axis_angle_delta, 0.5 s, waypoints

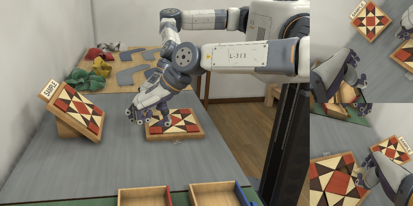R 519 98 58, 1 -1 -100, 80 59 0, 14, tips 18 27 107, 17 66 109, 6 45 63, -10 43 56, -22 42 51. L 548 303 121, 0 0 -100, -97 23 0, 30, tips 16 -16 107, 16 -78 107, 6 -43 74, -10 -40 66, -21 -39 60. Camera 587 899 475, -8 -90 -43, -100 9 0

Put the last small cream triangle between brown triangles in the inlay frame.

right position: -3.4 3.1 -1.9; rotation: 0.02 0.04 1.00 8.7; gripper: 0.0; thumb: 0.0 0.6 -0.3; index: 0.1 -0.7 -0.3; middle: 0.0 0.0 0.0; ring: 0.0 0.0 0.0; little: 0.1 0.0 0.1
left position: 0.2 0.5 0.2; rotation: -0.13 -0.09 -0.99 1.3; gripper: 3.0; thumb: -0.1 0.0 0.0; index: -0.1 0.0 0.0; middle: 0.0 0.0 0.0; ring: 0.0 0.0 0.0; little: 0.0 0.0 0.0
